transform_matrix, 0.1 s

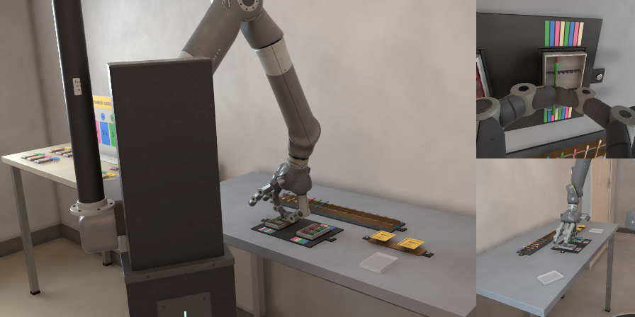R 240 -378 33, 26 14 -96, 84 45 29, 0, tips 0 -10 158, 30 108 170, 0 6 160, -30 108 170. Base. Camera -1118 135 580, 93 -26 -24, -28 -96 -5
matrix: -0.475 0.841 0.258 0.240 0.880 0.455 0.136 -0.378 -0.003 0.292 -0.957 0.033; gripper: 0.000; thumb: 0.000 -0.010 0.158; index: 0.030 0.108 0.170; middle: 0.000 0.006 0.160; ring: -0.030 0.108 0.170
base: 0.000 0.000 0.000

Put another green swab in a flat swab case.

matrix: -0.475 0.842 0.257 0.240 0.880 0.455 0.138 -0.378 -0.001 0.292 -0.957 0.033; thumb: 0.000 -0.014 0.158; index: 0.030 0.109 0.169; middle: 0.000 0.010 0.160; ring: -0.030 0.109 0.169
